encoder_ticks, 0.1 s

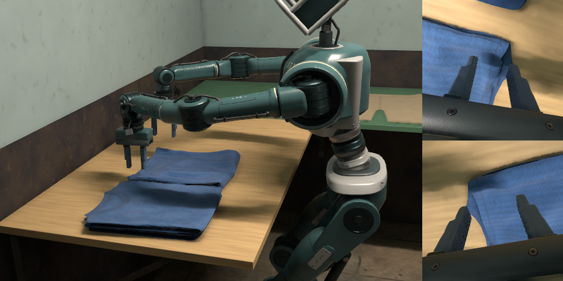R joints 83 18 -83 63 80 -89 -46, 588 -114 900, 4 0 -100, -100 -1 -4, 60. L joints 81 9 -84 45 79 -87 -54, 611 102 861, 1 1 -100, 100 1 1, 40. Torso joints 363. Base. Camera -39 1584 1489, 24 -91 -33, -97 -25 -3
2995,2255,1100,2759,2962,1030,1519,60,2964,2152,1096,2560,2951,1061,1437,40,363,0,0,2048

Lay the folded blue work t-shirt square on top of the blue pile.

2995,2255,1100,2759,2962,1030,1519,60,2976,2156,1102,2577,2951,1049,1449,55,363,0,0,2048
